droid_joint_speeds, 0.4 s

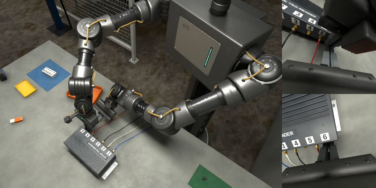R joints 87 12 -112 70 -59 -1 -46, 634 -117 897, 17 8 -98, 28 -96 -3, 8. L joints 58 -13 -99 65 -11 -86 -50, 604 -124 899, 87 12 -48, 27 -93 26, 1. Torso joints 805. Base. Camera 668 385 1786, -34 -48 -81, -82 57 0

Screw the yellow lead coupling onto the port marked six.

[-0.34, 0.40, 0.35, -0.33, 0.52, 1.00, -0.44, 0.84, 0.00, 0.00, 0.00, 0.01, 0.00, -0.01, 0.00, 1.00, 0.000, 0.000, 0.000, 0.002]
